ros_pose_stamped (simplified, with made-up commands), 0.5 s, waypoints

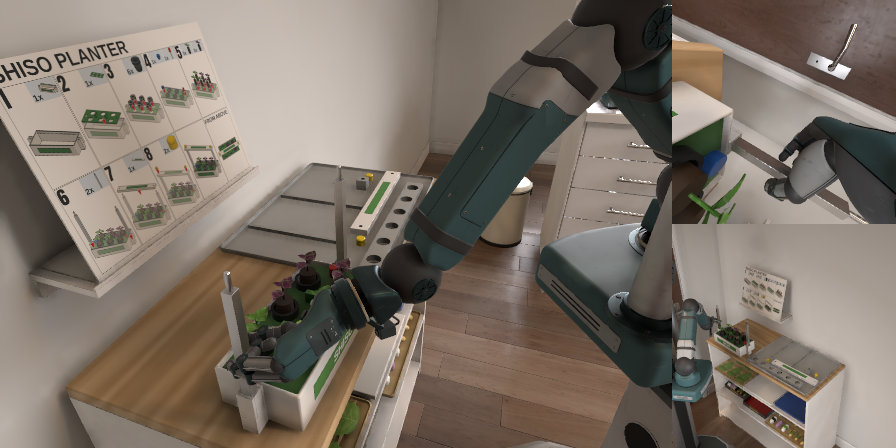R 21 690 1011, 52 78 -35, -84 54 -4, 18, tips 15 24 125, 15 70 126, 7 43 73. Base. Camera -408 644 1438, 85 -16 -51, -21 -98 -4
pose: {position: {x: 0.0209, y: 0.6901, z: 1.0111}, orientation: {x: -0.404, y: 0.715, z: 0.260, w: 0.508}}
gripper: {position: 0.0176}
thumb: {thumb_x: 0.0150, thumb_y: 0.0241, thumb_z: 0.1245}
index: {index_x: 0.0150, index_y: 0.0699, index_z: 0.1259}
middle: {middle_x: 0.0067, middle_y: 0.0434, middle_z: 0.0735}
base: {forward: 0.0000, left: 0.0000, turn_left: 0.000}

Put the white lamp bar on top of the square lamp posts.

pose: {position: {x: -0.0016, y: 0.6565, z: 1.0296}, orientation: {x: -0.416, y: 0.707, z: 0.271, w: 0.503}}
gripper: {position: 0.0173}
thumb: {thumb_x: 0.0152, thumb_y: 0.0241, thumb_z: 0.1246}
index: {index_x: 0.0150, index_y: 0.0701, index_z: 0.1260}
middle: {middle_x: 0.0057, middle_y: 0.0434, middle_z: 0.0744}
base: {forward: 0.0001, left: 0.0000, turn_left: 0.000}
